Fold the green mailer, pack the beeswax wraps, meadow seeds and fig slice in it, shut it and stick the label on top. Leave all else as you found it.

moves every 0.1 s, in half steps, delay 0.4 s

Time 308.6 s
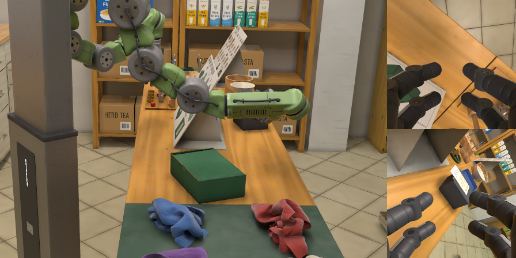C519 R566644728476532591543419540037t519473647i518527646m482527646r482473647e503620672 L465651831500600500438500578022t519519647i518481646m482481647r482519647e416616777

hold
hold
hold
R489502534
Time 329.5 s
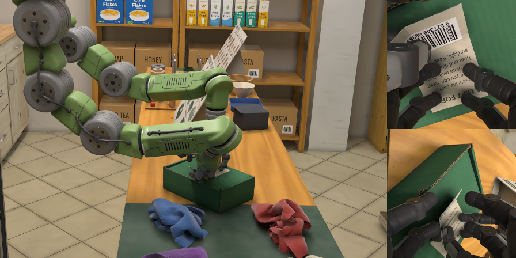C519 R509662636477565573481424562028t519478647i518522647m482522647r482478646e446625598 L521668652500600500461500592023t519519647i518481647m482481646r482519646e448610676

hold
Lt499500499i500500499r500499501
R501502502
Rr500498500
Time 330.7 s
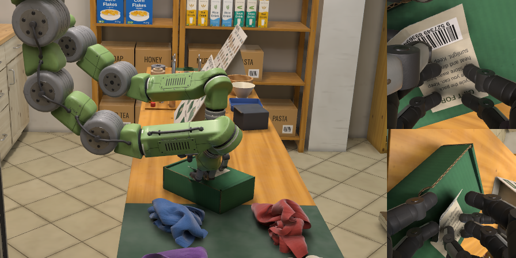C519 R509663636477565573481424562028t519478647i518522647m482522647r482477646e447625598 L521668652501600501461500592023t518519646i518481646m482481646r482520646e448610676

R500498487
R501500486
R500500487
R499500486
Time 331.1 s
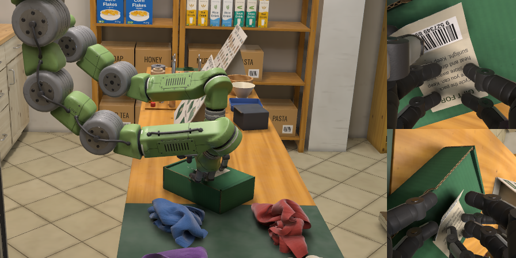C519 R509663634477565573481424562028t519478647i518522647m482522647r482477647e446625597 L521668652501600501461500592023t519520647i518481646m482481647r482519647e448610676

R499500486
R499500486
R500498487
R498500488
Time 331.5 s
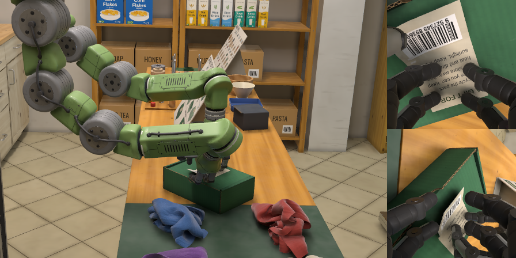C519 R509663631477565573481424562028t519478647i518522647m482522647r482477647e447624596 L521668652501600501461500592023t519519647i518481646m482480647r482519647e448610676

hold
R499500498
hold
hold
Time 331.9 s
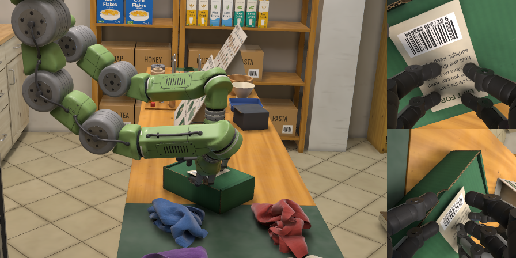C519 R509663628477565573481424562028t519478647i518522647m482522647r482477647e447624595 L521668652501600501461500592023t519519647i518481646m482480647r482519647e448610676

R510482474500502500500 L494500502m500499500
R521466450 L492486499498498501500
R533458439500506500500e534448472 L483478485498486501500m500501500e498504501
R541464443500512500500e537446473 L469478471498472501500r500501499e486510489
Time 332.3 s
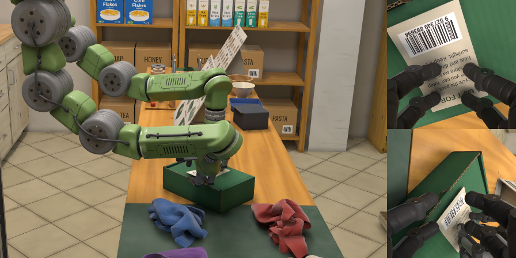C519 R508663628477565573481424562028t519478647i518522647m482522647r482477647e447624595 L521668652501600501461500592023t519519647i518481646m482480647r482519647e448610676

R546466449500516500500e537454473 L458486464500464500500e480514485
R552470453499520498500e538468471 L459496466500466500500e479514486
R556472455499520498500e537476473 L470508476500476500500e487510490
R557472453499520498500e538480471 L484518487498486501500e493506495
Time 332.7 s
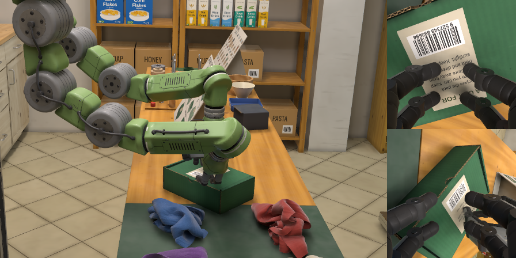C519 R516656616481564574484423562028t519478647i518522647m482522647r482477647e453615590 L518665649500600500452500588023t519519647i518481646m482480647r482518648e446612675

R557472453499520498500 L493524495e497504500
R556472455500522500500 L497522500e498502501
R554472456500522500500 L496512501e500498500
R551474458499520498500 L494508502500500500500m500499500
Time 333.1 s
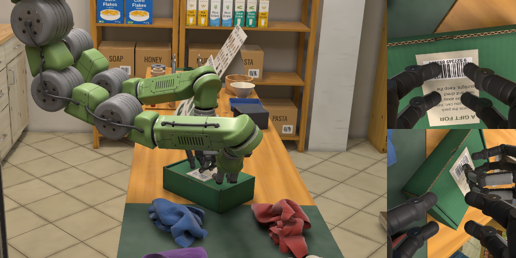C519 R528650606491564576492423564028t519478647i518522647m482522647r482477647e460609584 L512666643500600500436500577023t519519647i518481646m482481647r482519647e442615673

R533482473
R511494491499506498500
R498500501
hold
